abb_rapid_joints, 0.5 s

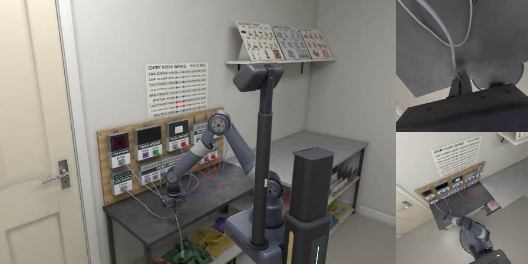R joints -53 43 93 0 43 42, 327 356 39, 0 2 -100, 18 -98 -1, 2. Torso joints 442. Base. Camera -827 844 820, 85 -46 -27, -48 -88 0
MoveAbsJ [-52.9,43.1,92.6,0.5,43.4,42.3], vmax, fine, tool0;
g_MoveTo 2.5;
Set_torso [442.3];
Set_base [0.0,0.0,0.0];

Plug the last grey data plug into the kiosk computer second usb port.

MoveAbsJ [-51.8,31.1,89.5,0.6,58.6,36.3], vmax, fine, tool0;
g_MoveTo 0.0;
Set_base [0.1,0.0,0.0];
